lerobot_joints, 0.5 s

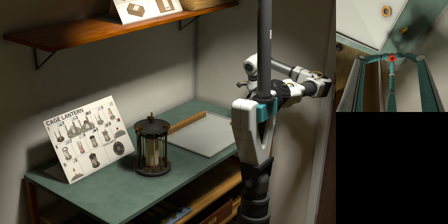R joints 129 105 -113 103 -112 101 -93, 343 -636 101, -1 -26 -96, -2 -96 26, 18, tips 0 -15 199, 14 8 200, -14 8 199. Torso joints 299. Base. Camera -777 1592 1108, 57 -73 -38, -79 -61 0
{"j1.pos": 128.7, "j2.pos": 105.1, "j3.pos": -113.4, "j4.pos": 103.3, "j5.pos": -112.0, "j6.pos": 101.3, "j7.pos": -92.9, "grip.pos": 11, "thumb_x.pos": 0.0, "thumb_y.pos": -15.0, "thumb_z.pos": 198.9, "index_x.pos": 14.1, "index_y.pos": 7.7, "index_z.pos": 199.6, "middle_x.pos": -13.6, "middle_y.pos": 7.9, "middle_z.pos": 199.0, "t1.pos": 299.1, "forward.pos": 0.0, "left.pos": 0.0, "turn_left.pos": 0.0}

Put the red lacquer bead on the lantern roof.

{"j1.pos": 130.8, "j2.pos": 92.5, "j3.pos": -112.8, "j4.pos": 114.4, "j5.pos": -99.7, "j6.pos": 108.5, "j7.pos": -70.2, "grip.pos": 2, "thumb_x.pos": 0.0, "thumb_y.pos": -7.5, "thumb_z.pos": 196.9, "index_x.pos": 1.9, "index_y.pos": 0.8, "index_z.pos": 195.6, "middle_x.pos": -3.7, "middle_y.pos": 3.0, "middle_z.pos": 195.8, "t1.pos": 299.0, "forward.pos": -0.1, "left.pos": 0.1, "turn_left.pos": 0.0}
